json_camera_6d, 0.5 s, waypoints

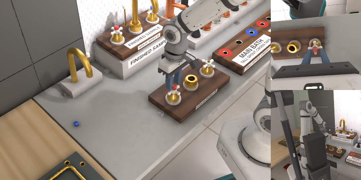R 132 -24 1110, 3 70 71, -72 51 -47, 31. Base. Camera 894, -3 -70 -71
{"arm": {"position": [0.132, -0.024, 1.110], "rotation": [0.696, 0.496, -0.519, -0.717, 0.511, -0.473], "gripper": 0.031}, "base": [0.000, 0.000, 0.000]}

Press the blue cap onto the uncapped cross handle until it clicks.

{"arm": {"position": [-0.051, 0.019, 1.090], "rotation": [0.696, 0.496, -0.519, -0.717, 0.511, -0.473], "gripper": 0.035}, "base": [0.000, 0.000, 0.000]}
